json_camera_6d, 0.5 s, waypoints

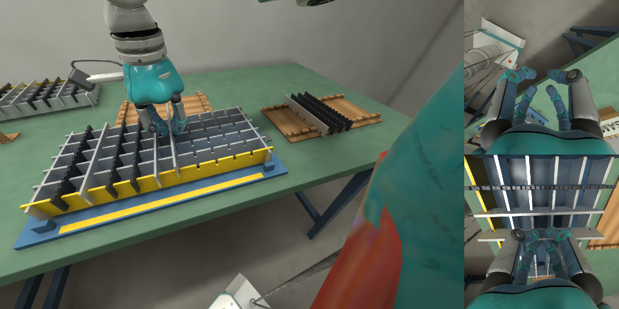R -119 -48 319, -1 66 75, 45 -67 60, 2, tips 0 -8 122, 8 0 123, 0 8 123, -8 0 122. L -478 158 -15, 0 72 69, -89 31 -32, 27, tips 0 21 123, 20 0 123, 0 -20 123, -20 0 123. Base. Head -44 44. Camera 269, 0 -72 -69
{"right": {"position": [-0.119, -0.048, 0.319], "rotation": [-0.894, -0.343, 0.287, 0.447, -0.666, 0.597], "gripper": 0.002, "thumb": [0.000, -0.008, 0.122], "index": [0.008, 0.000, 0.123], "middle": [0.000, 0.008, 0.123], "ring": [-0.008, 0.000, 0.122]}, "left": {"position": [-0.478, 0.158, -0.015], "rotation": [0.449, 0.621, -0.642, -0.893, 0.311, -0.325], "gripper": 0.027, "thumb": [0.000, 0.021, 0.123], "index": [0.020, 0.000, 0.123], "middle": [0.000, -0.020, 0.123], "ring": [-0.020, 0.000, 0.123]}, "base": [0.000, 0.000, 0.000], "head": [-0.769, 0.767]}

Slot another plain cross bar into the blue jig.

{"right": {"position": [-0.119, -0.042, 0.324], "rotation": [-0.894, -0.344, 0.285, 0.447, -0.666, 0.597], "gripper": 0.000, "thumb": [0.000, 0.009, 0.110], "index": [-0.018, 0.000, 0.102], "middle": [0.001, -0.018, 0.104], "ring": [0.016, 0.000, 0.104]}, "left": {"position": [-0.478, 0.158, -0.015], "rotation": [0.449, 0.621, -0.642, -0.893, 0.311, -0.325], "gripper": 0.027, "thumb": [0.000, 0.021, 0.123], "index": [0.020, 0.000, 0.123], "middle": [0.000, -0.020, 0.124], "ring": [-0.020, 0.000, 0.123]}, "base": [0.000, 0.000, 0.000], "head": [-0.769, 0.767]}
